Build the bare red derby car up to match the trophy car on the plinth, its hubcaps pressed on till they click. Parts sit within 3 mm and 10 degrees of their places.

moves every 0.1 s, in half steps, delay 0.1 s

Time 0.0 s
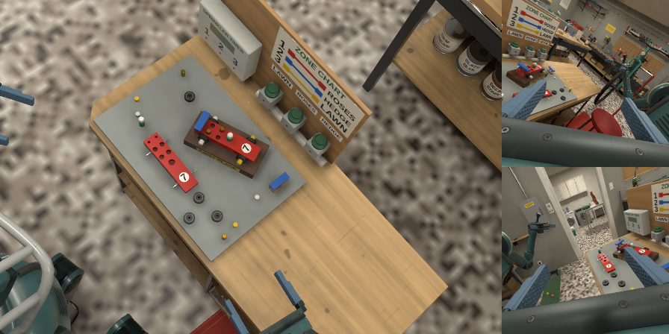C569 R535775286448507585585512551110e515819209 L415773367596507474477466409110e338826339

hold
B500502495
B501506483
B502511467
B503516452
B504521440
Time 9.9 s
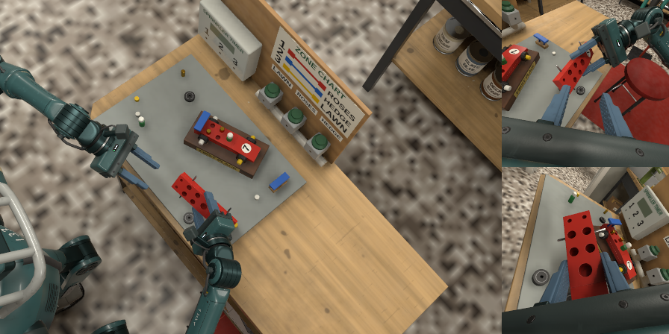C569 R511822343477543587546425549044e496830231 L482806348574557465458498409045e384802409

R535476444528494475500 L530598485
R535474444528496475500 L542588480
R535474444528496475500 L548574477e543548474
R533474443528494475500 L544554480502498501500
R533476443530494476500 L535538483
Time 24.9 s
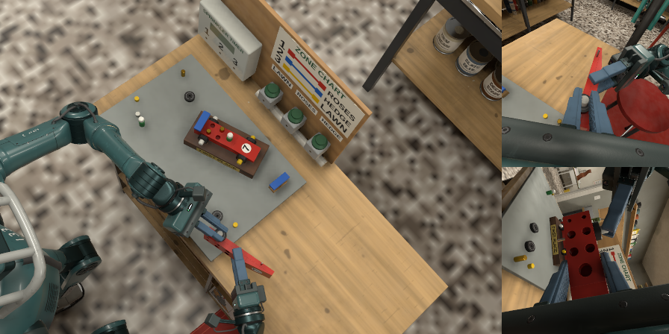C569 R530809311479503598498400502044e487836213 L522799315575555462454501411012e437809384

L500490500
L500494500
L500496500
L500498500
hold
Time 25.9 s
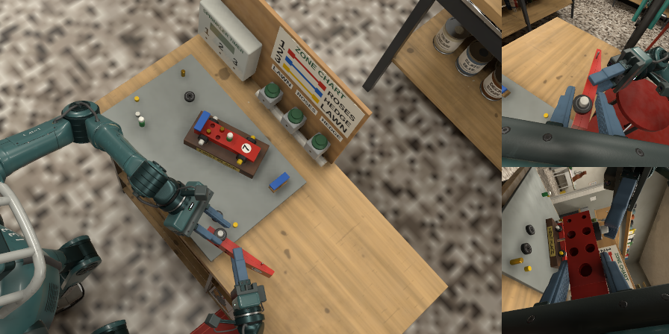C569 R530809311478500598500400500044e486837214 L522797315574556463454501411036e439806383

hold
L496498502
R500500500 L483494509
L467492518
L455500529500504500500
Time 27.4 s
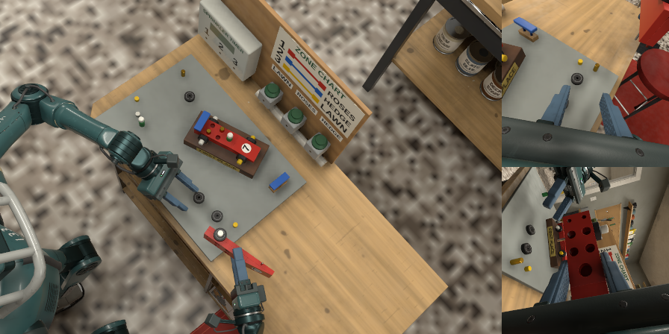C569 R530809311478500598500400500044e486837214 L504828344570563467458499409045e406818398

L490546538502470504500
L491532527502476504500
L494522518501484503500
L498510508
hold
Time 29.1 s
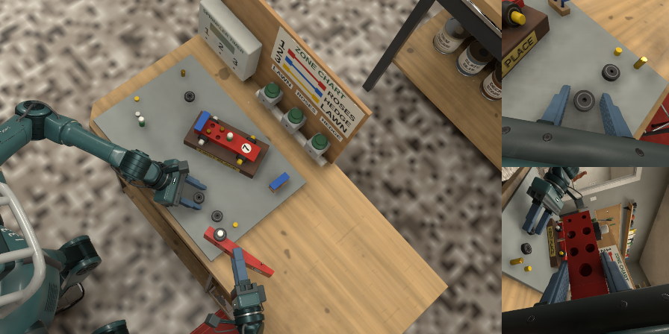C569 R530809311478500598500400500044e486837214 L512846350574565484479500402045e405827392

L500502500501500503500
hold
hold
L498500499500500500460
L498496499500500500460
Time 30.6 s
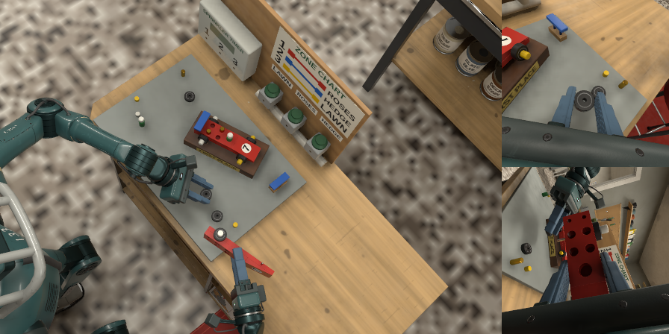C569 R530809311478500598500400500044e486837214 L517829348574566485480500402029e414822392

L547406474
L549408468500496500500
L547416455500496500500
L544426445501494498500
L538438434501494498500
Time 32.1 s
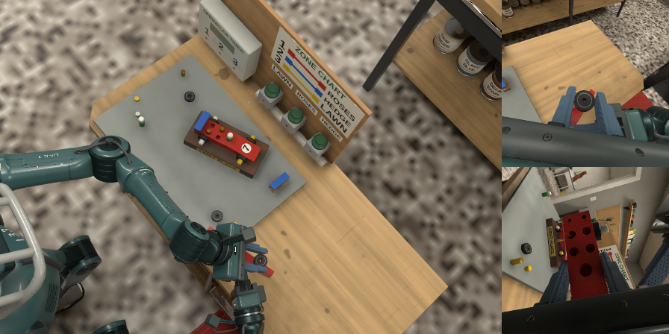C569 R530809311478500598500400500044e486837214 L545793300575566497494501400029e460789355

hold
hold
hold
L499502502
L499506502
L499508502
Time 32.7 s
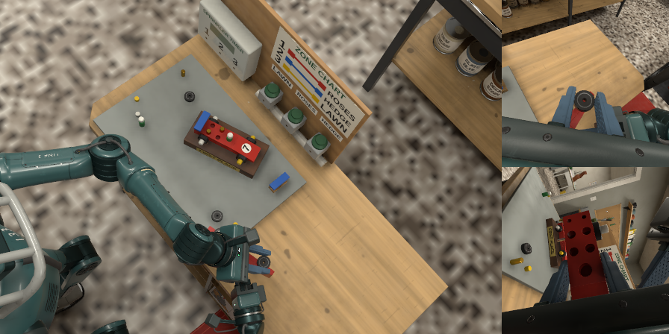C569 R530809311478500598500400500044e486837214 L546794300575566496494501400029e460787355

L499510502
L499512502
L500512500
L500512500
L500512500
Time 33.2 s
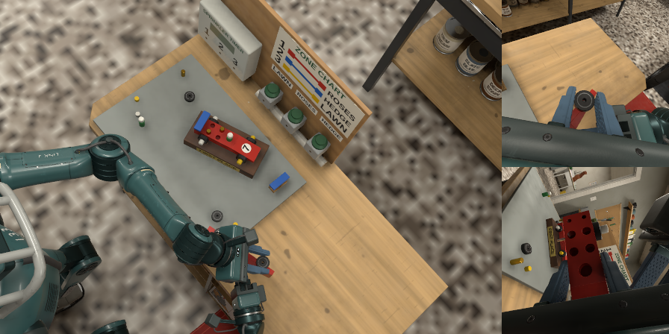C569 R530809312478500598500400500044e486837214 L546797300575566496494501400029e459789356

L500512500
L500512500
L500512500
L500508500
hold
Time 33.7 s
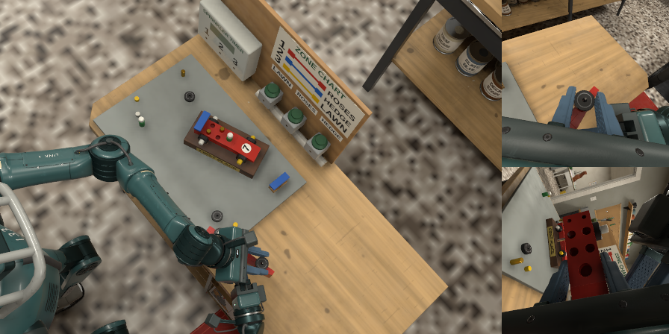C569 R530809311478500598500400500044e486837214 L546800300575566496494501400029e459791356

hold
L500500500500500500510
L500500500500500500508
hold
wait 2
L497486501
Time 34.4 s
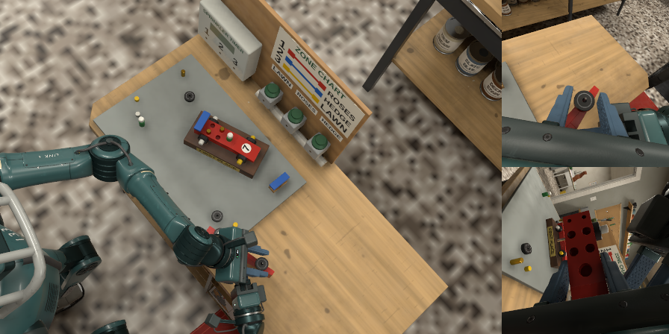C569 R530809311478500598500400500044e486837214 L546800300575566496494501400037e459791356

L495466501
L484458523500498500500
L473470554498496499500
L466490582499496497500
L463506596501494498500
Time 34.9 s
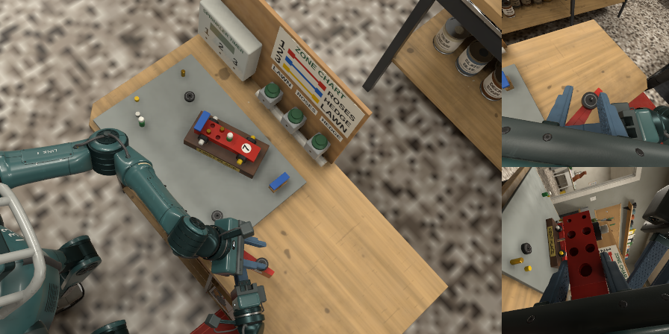C569 R530809311478500598500400500044e486837214 L543793305576565497495501400037e458789361

L458514603501494498500
L457518602501494498500
L453522600501494498500
L449524595500494500500
L444528592498494499500
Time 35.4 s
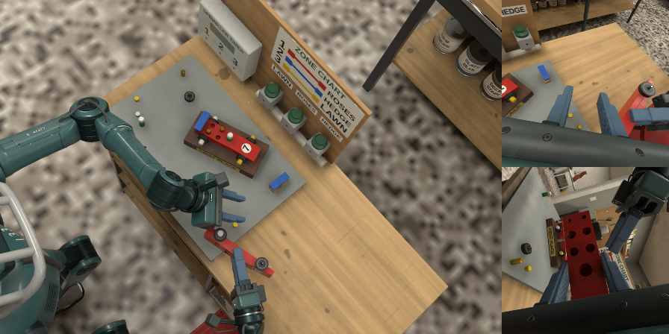C569 R530809311478500598500400500044e486837214 L532797332577563501500501400037e444795382

L440530588499492497500
L436534586501492498500
L434534582501494498500
L431536578501494498500
L430538577501494498500
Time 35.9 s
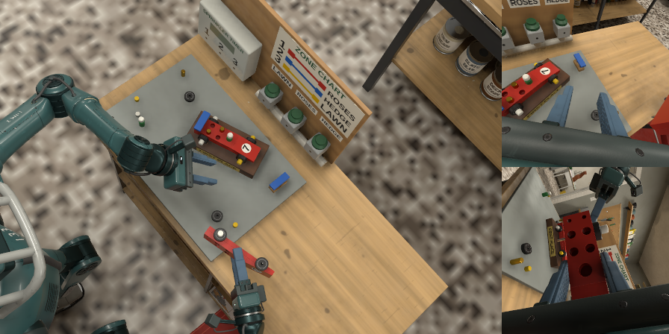C569 R530809311478500598500400500044e486837214 L515805355578562505506501400037e422803399

L428540576501494498500
L429540574501494498500
L426540575500494500500
L426540575500494500500
L429538574501494498500
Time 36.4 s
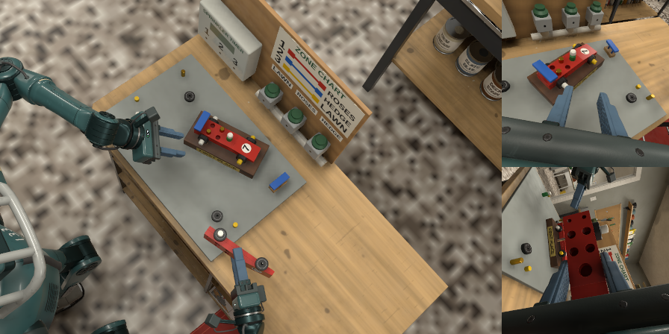C569 R530809311478500598500400500044e486837214 L496816376579561510512501401037e391804408

L429538574501494498500
L427538573501494498500
L427538573501494498500
L426540575499494497500
L426540575499494497500
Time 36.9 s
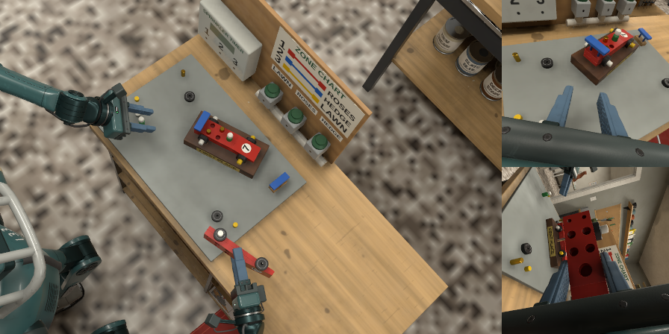C569 R530809311478500598500400500044e486837214 L477826395579559515518500402037e361789408

L431538571501494498500
L435534568501494498500
L445528554
L459522539500498500500e482484487
L477512524500498500500
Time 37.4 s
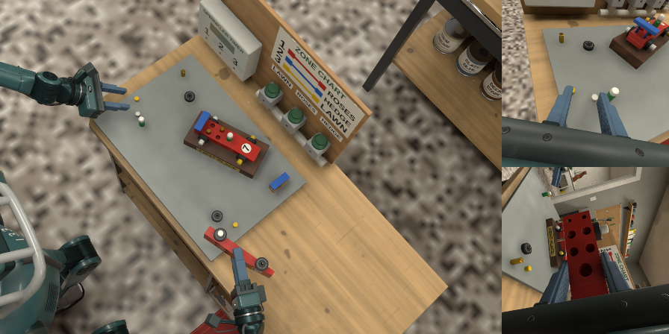C569 R530809311478500598500400500044e486837214 L459836413580558518523500403037e348770402

L492504509
hold
hold
L504502500500500500491
L519508507
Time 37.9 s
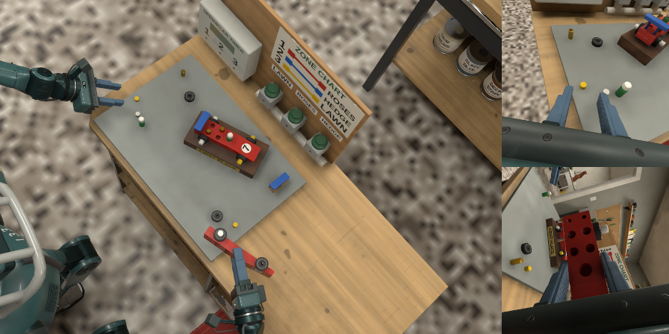C569 R530809311478500598500400500044e486837214 L456837416580558519523500403037e346769401

L539514513
L548524514
L544532512
L527534509
L511530504
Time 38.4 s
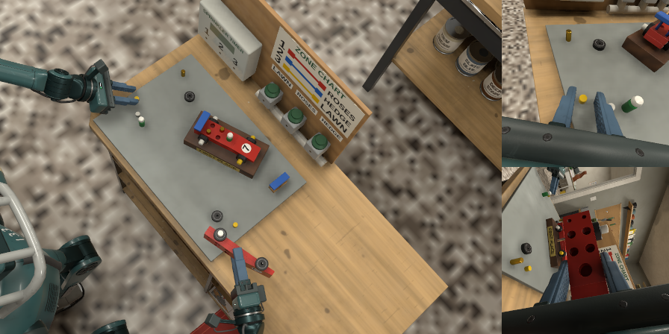C569 R530809312478500598500400500044e486837214 L466843419580558519523500403028e353780405

L502518501
hold
hold
L503500499500500500472
L504500500
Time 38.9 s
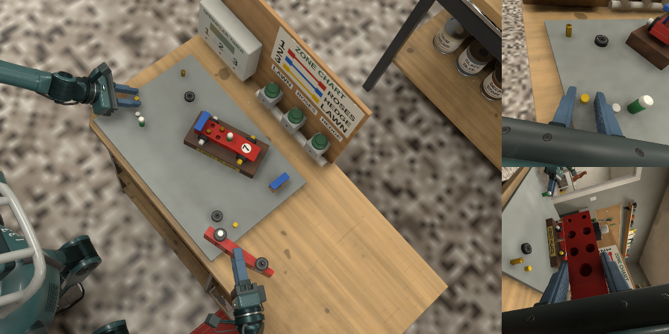C569 R530809311478500598500400500044e486837214 L467846419580558519523500403028e355783406

hold
L502498501
hold
L500496500
L501478498
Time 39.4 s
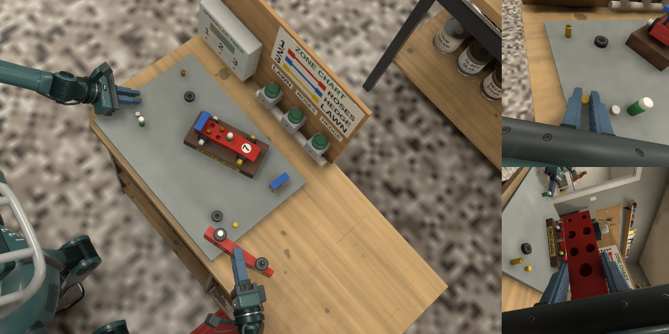C569 R530809311478500598500400500044e486837214 L467846420580558519523500403012e355784406

L508460491
L525454468500502500500
L547460444500506500500
L560462429500508500500
L566464423500508500500
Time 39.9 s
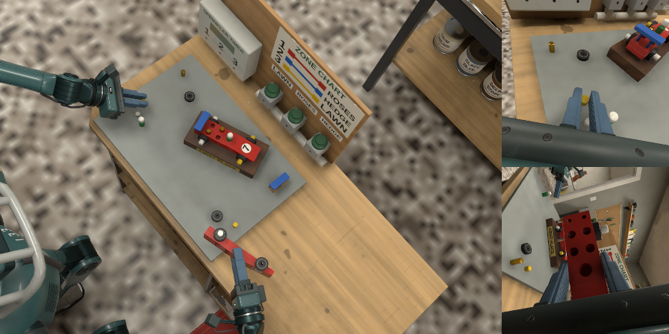C569 R530809311478500598500400500044e486837214 L474836411580558517521500402012e356784407

L566464423501508498500e561550510
L564466422498510499500
L565464420498510499500
L565464420500508500500
L564464422500508500500
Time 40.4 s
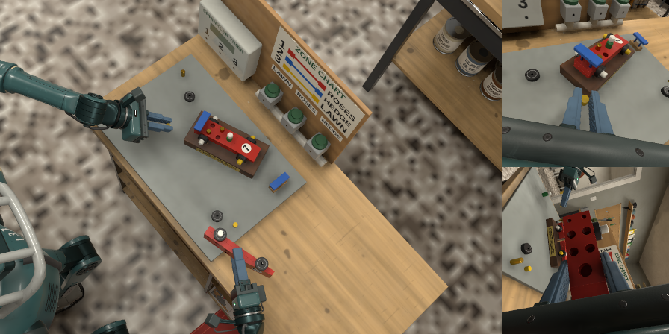C569 R530809312478500598500400500044e486837214 L492827390581557510512500401012e373798409

L567464421500508500500e596530494
L566466423500508500500
L564464422500508500500
L564464422498510499500
L564466422498510499500
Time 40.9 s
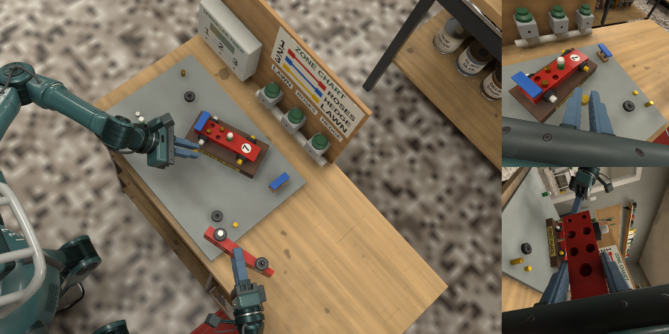C569 R530809312478500598500400500044e486837214 L509817369582557504504500400012e400806406

L561466420500508500500
L558464420500508500500
L553466420500508500500
L551468421501508498500e578480457
L547466419499508497500
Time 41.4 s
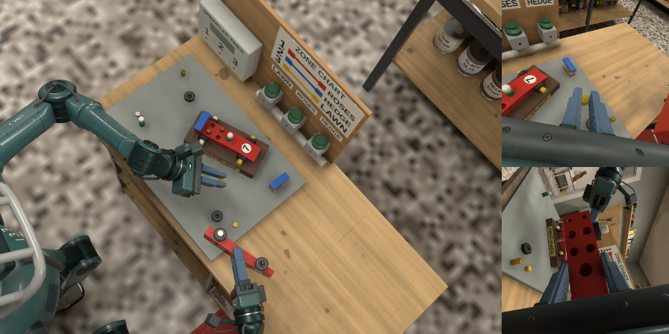C569 R530809312478500598500400500044e486837214 L525808347582557497496500400012e425806396

L543466418498508499500
L537468417500508500500
L533470420500508500500
L528470419500508500500
L527470418500508500500
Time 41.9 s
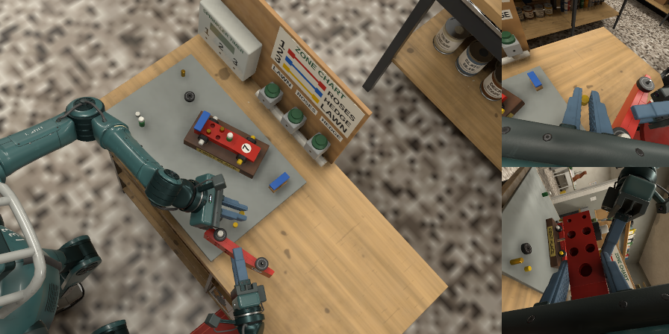C569 R530809311478500598500400500044e486837214 L535799326582557492489501401012e443800383

L524470419500506500500
L521470420498506499500
L523476421498506499500
L528484428500506500500
L528500452
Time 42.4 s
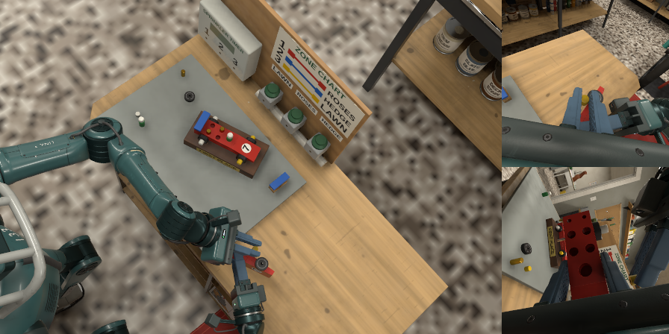C569 R530809312478500598500400500044e486837214 L542792304581557487483500401012e454793367

L525514477501502498500
L515514495
hold
hold
hold
L502510501499500502500
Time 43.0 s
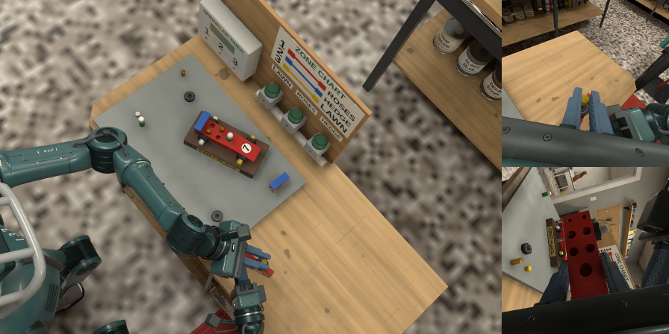C569 R530809311478500598500400500044e486837214 L546794299581557486482501402012e457792361

L500518500498500503500
L499520502
L499516502
hold
hold
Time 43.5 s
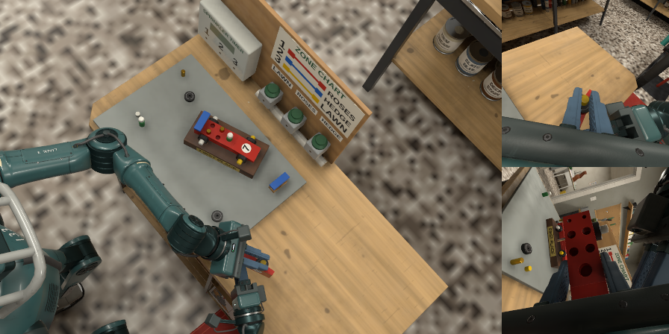C569 R530809312478500598501400500044e486837214 L546797300580558485482500402012e457794361

hold
L500508500
L500514500
L500520500
L500524500
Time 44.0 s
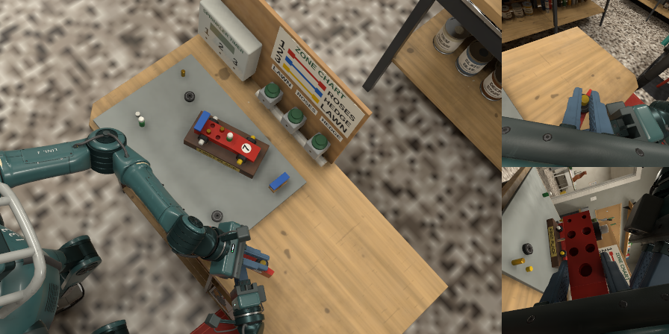C569 R530809311478500598502400500044e486837214 L546798300581557485482500402012e456795362

L500526500
L500528500
hold
L499522502501500505500
L497512501
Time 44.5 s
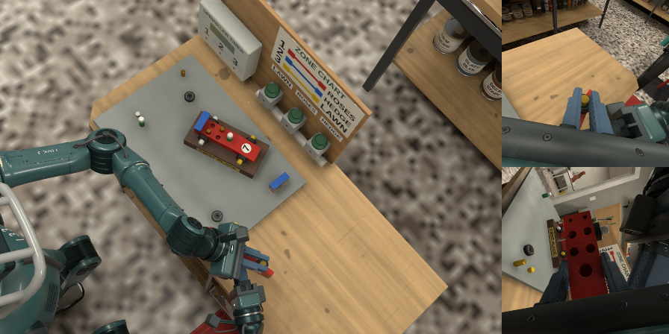C569 R530810311478499598503400500044e485837214 L546800299582556485482500402012e456796362

L499500502
L500494500
L500490500
L500494500
hold
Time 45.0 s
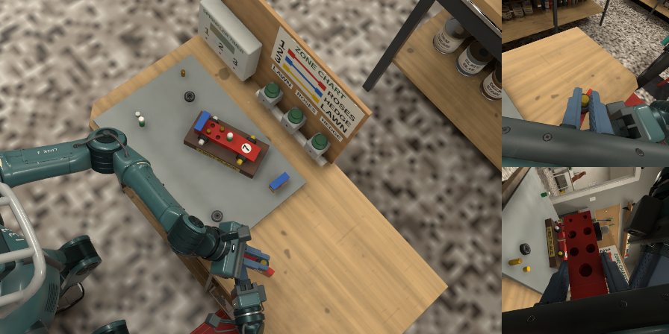C569 R530808312478499598500400499044e486837214 L546797300580558485482500402012e457794361

hold
L500498500500500500516
hold
hold
hold
L497490501
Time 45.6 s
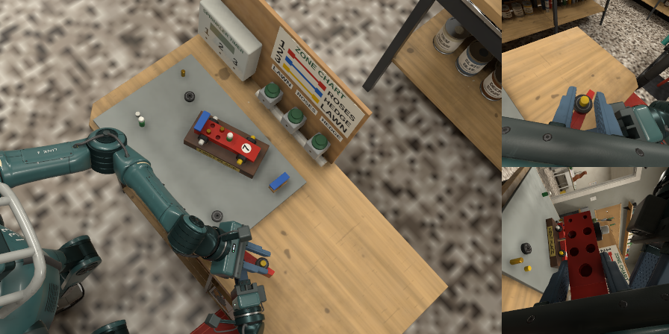C569 R530809311478500598500400500044e486837214 L546797300580558485482500402028e457794361

L495470501
L489462519500504500500
L482472547500510500500
L478490577500514500500
L475510590498518499500
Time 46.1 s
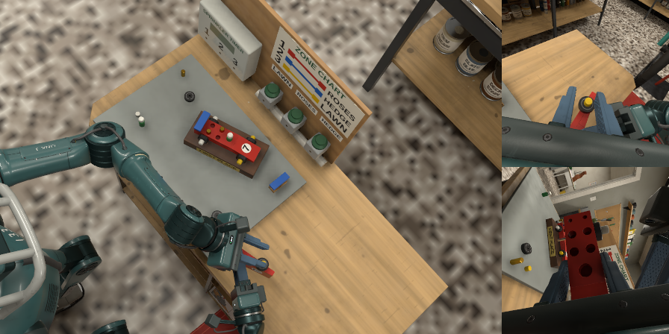C569 R530809311478500598500400500044e486837214 L544791304580558483479501402028e455791366

R500500500497500512500 L472526592498518499500
R500500500492500537500 L469536593500518500500
R500500500488500556500 L465548584500518500500
R500500500486500564500 L460562572500518500500
R500498500485500570500e505492491 L457574558500516500500
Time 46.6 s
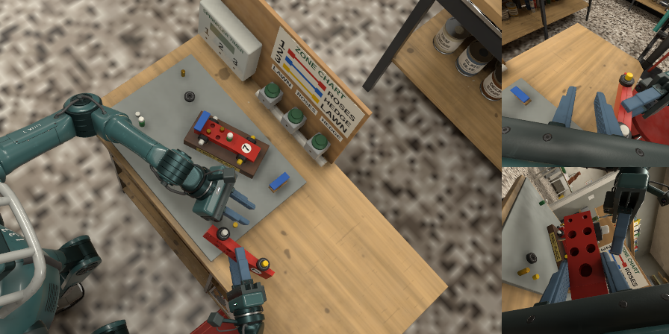C569 R530809311478500598524403505044e487836213 L536798328576557470463500407028e440799386

R500498500484500576500 L454582547500512500500
R500500500484500583500 L453588537500510500500
R500500500482500591500 L452590527500510500500
R500500500480500597500 L454590519500510500500
R500498500480502602500 L459586515499508502500
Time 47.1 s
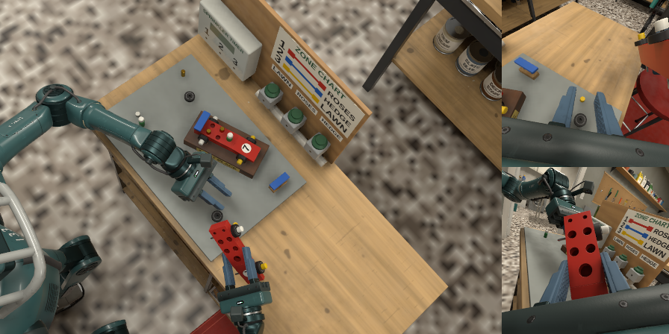C569 R530809312478500598582446519044e489832209 L524820340572557461452500412028e420811396

R501500498478502605500 L465572512499506502500
R501500498479500608500 L474552508
R502500501481500605500 L484532504502502501500
R502500501481500600500
R501500498480500595500
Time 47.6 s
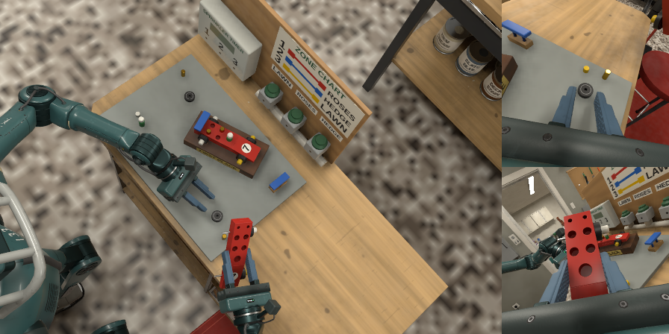C569 R530809312479500598589540520044e492826203 L516836343570557457448500414028e409817398

R501498498481500588500 L500500500
R500498500483500580500
R500500500486500575500 L500500500
R500500500486500568500
R500498500487500562500
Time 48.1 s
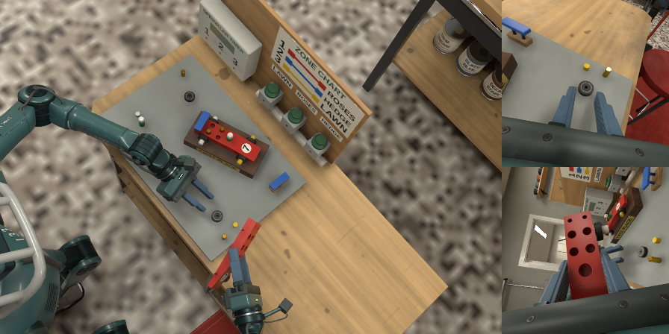C569 R530809312478500598533594507044e494820199 L515837343570558457448500415028e409817398

R500498500492500546500
R500500500496500523500
hold
hold
hold
